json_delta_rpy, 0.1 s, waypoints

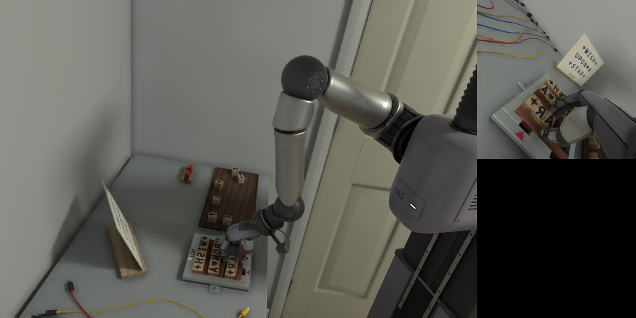R 416 -153 833, 5 -2 -100, 93 -36 6, 24, tips 13 19 105, 20 56 105, 5 55 105, -8 36 47. Base. Camera 681 500 1495, -30 -82 -48, -95 27 14

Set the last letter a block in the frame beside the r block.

{"arm": {"position": {"x": 0.1, "y": 0.4, "z": 2.4}, "rotation": {"roll": 0.1, "pitch": 0.4, "yaw": 0.0}, "grip": 0.35, "thumb": {"thumb_x": 0.1, "thumb_y": -1.0, "thumb_z": 0.0}, "index": {"index_x": 0.0, "index_y": 4.0, "index_z": 0.0}, "middle": {"middle_x": 0.1, "middle_y": 4.0, "middle_z": 1.4}, "ring": {"ring_x": 0.0, "ring_y": -0.9, "ring_z": 0.8}}, "base": {"forward": 0.0, "left": 0.1, "turn_left": 0.0}}
